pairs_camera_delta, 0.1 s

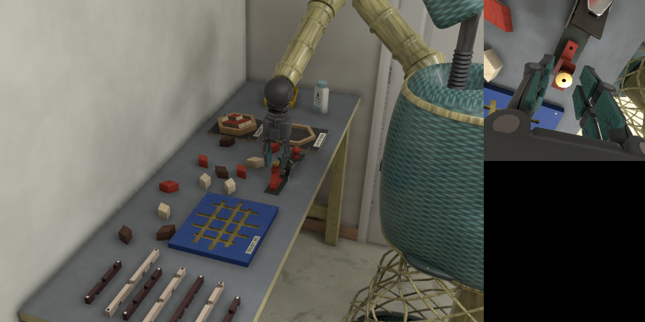R 109 -4 1687, 0 86 50, 97 13 -23, 38. Base. Camera 957, -1 -86 -51

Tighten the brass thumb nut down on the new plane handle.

position x=-1 y=+0 z=+0 rotation rx=+0.0 ry=-22.6 rz=-12.8 | base forward=+0 left=+0 turn_left=+0.0
